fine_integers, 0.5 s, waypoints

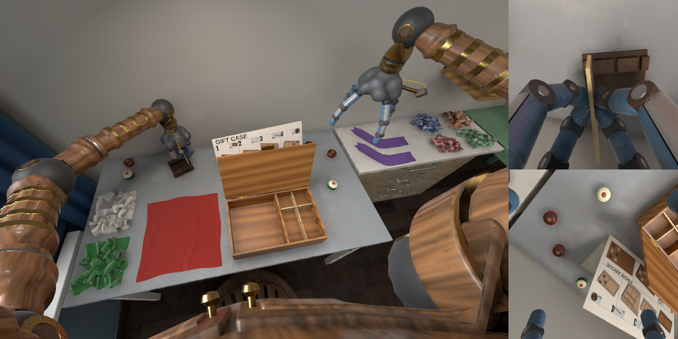R 584 -503 414, 0 0 -100, 0 100 0, 195, tips 0 -110 179, 109 0 179, 0 109 179, -109 0 179. L 791 213 113, 0 0 -100, -88 48 0, 1, tips 0 10 176, 13 -2 174, 2 -11 177, -11 0 176. Base. Camera 108 -16 910, 55 -11 -83, -19 -98 0
58436,-50324,41446,4,-31386,-32,19540,0,-10957,17893,10938,2,17899,2,10938,17899,-10939,3,17899,79062,21269,11313,-15965,27036,22,140,0,1030,17606,1259,-211,17422,172,-1070,17677,-1134,49,17556,0,0,0

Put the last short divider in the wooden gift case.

58409,-50302,41470,3,-31388,-19,19540,0,-10955,17894,10935,2,17900,2,10935,17900,-10935,3,17900,60743,21771,18019,-8612,30193,38,0,100,-373,16647,-1644,-116,15022,-545,1710,15596,1460,-1071,15687,2,-10,-3
